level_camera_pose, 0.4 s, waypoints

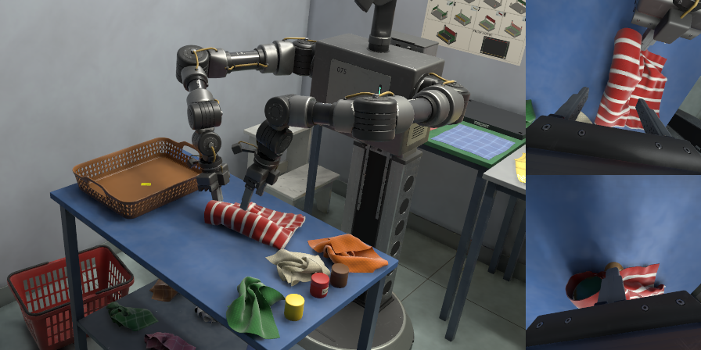R -69 923 1534, 22 97 -12, 44 1 90, 0. L 27 824 1425, -22 97 10, 44 0 90, 84. Base. Camera 947, 3 47 88, 100 -7 0
R483731634522597488544501590000 L507706606478597510544500590084 B500500500

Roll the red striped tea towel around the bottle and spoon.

R480731635521597489544501590000 L506706606478597511544500590084
